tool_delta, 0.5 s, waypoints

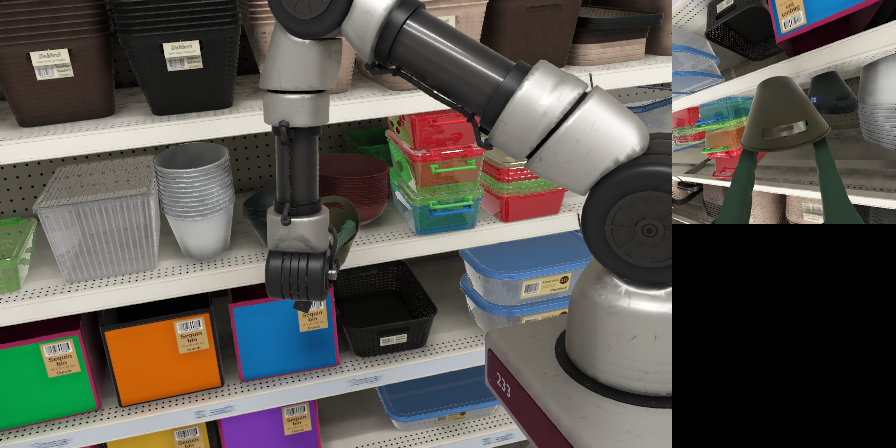R -46 405 975, 10 19 98, -99 0 11, 63. Camera 1353, -3 38 93, 100 7 0

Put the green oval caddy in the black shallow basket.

R599448502498500499503
